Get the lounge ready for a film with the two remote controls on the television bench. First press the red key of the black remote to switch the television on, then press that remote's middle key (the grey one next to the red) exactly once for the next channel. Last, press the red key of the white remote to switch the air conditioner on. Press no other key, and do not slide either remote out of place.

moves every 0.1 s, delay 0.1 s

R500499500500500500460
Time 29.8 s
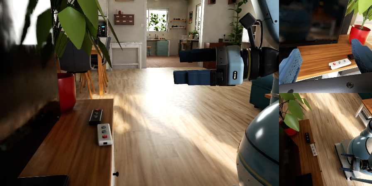C514 R521517380405507530526466590094e548411395

R496502507498501499460e503496499
R489505518496504498460e509490497
R481509529493507497460e509487501
R475512538491509495460e498490517
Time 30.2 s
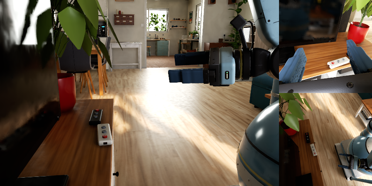C514 R518519385406510533529469591073e550409395

R472514544489510494460e488493533
R472515545488510494460
R472515544488510494460
R472514544488510493460
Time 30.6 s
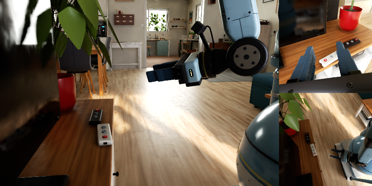C514 R506526403413524544540482590037e546406406

R472515545489510493500
R472515544489510494500
R472516544489510495500
R473515544490509495500
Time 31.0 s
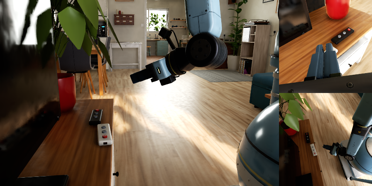C514 R493532422423539551553492585001e541404424

R473516544491507495500
R473516543492506496500
R473517543494505497500
R473517542496504498500
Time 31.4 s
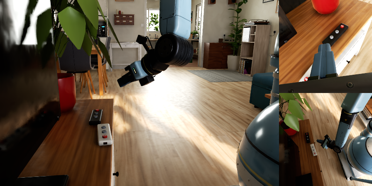C514 R481540441432550554561499579000e538405441

R473517542
R473518541
R474519541
R474521540
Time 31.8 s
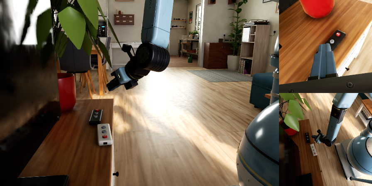C514 R469548459434553554563500577000e533411453

R475522540499500500500
R475524539
R476527537
R477530535
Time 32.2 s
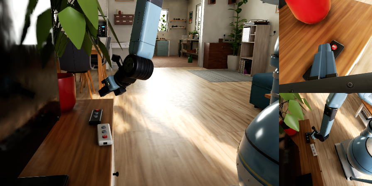C514 R458559477435553554564500577000e529421463

R482528528
R488524520
R493515510
hold
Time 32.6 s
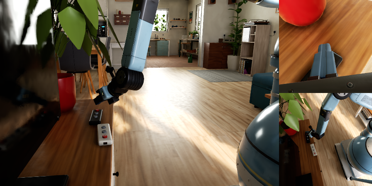C514 R451571488435553554564500577000e524434470

hold
R501499499
hold
hold
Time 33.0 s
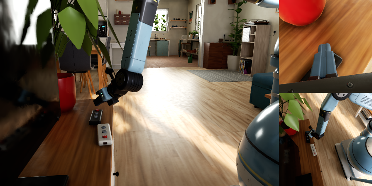C514 R451572488434553554563500577000e524435471

hold
R500498499
hold
hold
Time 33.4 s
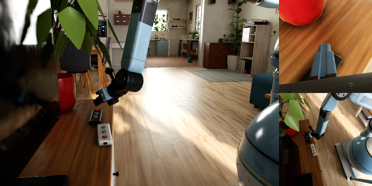C514 R451571488434553554563500577000e524435471

hold
R500500500
R500503500
R501505500
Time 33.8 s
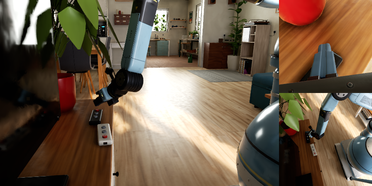C514 R451572488434553554563500577000e524435471

R501505500
R500504499
R500504499
R500504499
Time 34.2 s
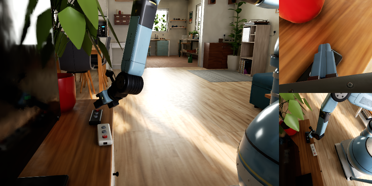C514 R451574488434553554563500577000e523438471

R500504500
R501505500
R501505500
R500505500
